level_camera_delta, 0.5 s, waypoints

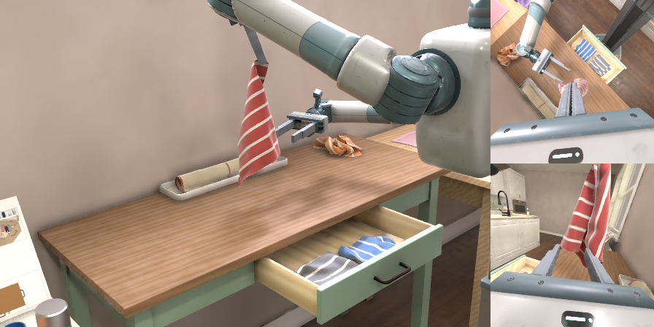R 99 546 1721, -58 6 -81, -81 0 59, 62. L 36 297 1673, 34 94 2, 7 0 -100, 2. Base. Camera 1622, -1 34 94, 100 4 0

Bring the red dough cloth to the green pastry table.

R460503441500500500500 L500500500500500500498 B500500500
